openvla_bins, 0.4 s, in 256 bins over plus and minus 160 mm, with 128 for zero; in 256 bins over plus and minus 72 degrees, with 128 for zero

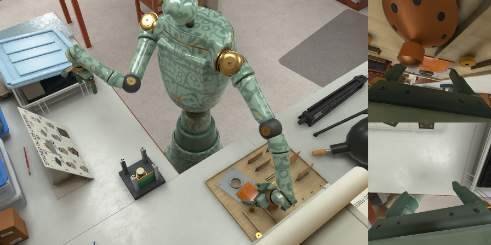R -503 -188 1599, 2 64 77, -77 -48 42, 110. L 318 334 1435, -46 12 88, -70 56 -45, 105. Base. Camera 2142, -2 -64 -77

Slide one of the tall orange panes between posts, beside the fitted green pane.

128 128 128 128 128 128 255 128 132 131 128 128 128 244 128 128 128
